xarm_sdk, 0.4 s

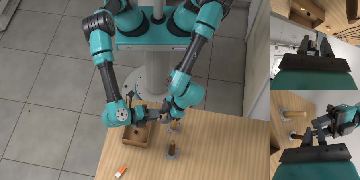R 686 -11 204, -24 91 -34, -8 33 94, 17. L 690 23 199, 15 -55 -82, 97 26 0, 37. Camera 1360 -14 1526, -52 -6 -85, -4 100 -4
right.set_servo_cartesian([686.3, -11.2, 204.5, 109.9, -0.2, -165.0])
right.set_gripper_position(158)
left.set_servo_cartesian([689.8, 23.0, 198.8, -180.0, 35.0, 104.9])
left.set_gripper_position(339)

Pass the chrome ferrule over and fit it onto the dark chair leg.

right.set_servo_cartesian([686.4, -11.3, 204.5, 109.9, -0.2, -165.0])
right.set_gripper_position(123)
left.set_servo_cartesian([689.9, 22.1, 195.8, -180.0, 35.0, 104.9])
